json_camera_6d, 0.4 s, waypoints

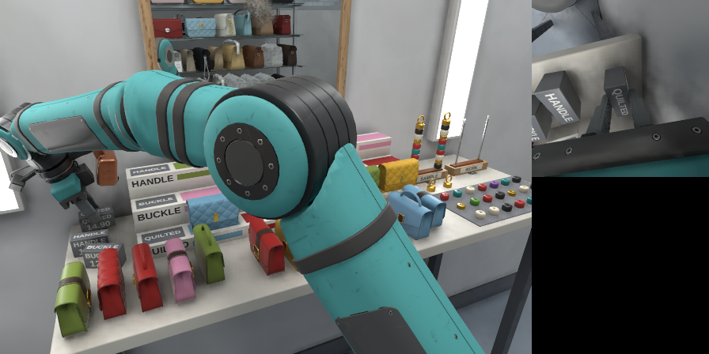R -381 80 803, 25 73 64, -44 -50 74, 27. Base. Camera 436, -1 -92 -40
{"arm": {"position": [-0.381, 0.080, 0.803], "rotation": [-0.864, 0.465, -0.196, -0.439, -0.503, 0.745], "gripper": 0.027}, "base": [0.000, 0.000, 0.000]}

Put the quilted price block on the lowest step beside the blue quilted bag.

{"arm": {"position": [-0.349, 0.018, 0.738], "rotation": [-0.864, 0.465, -0.195, -0.435, -0.493, 0.753], "gripper": 0.000}, "base": [0.000, 0.000, 0.000]}
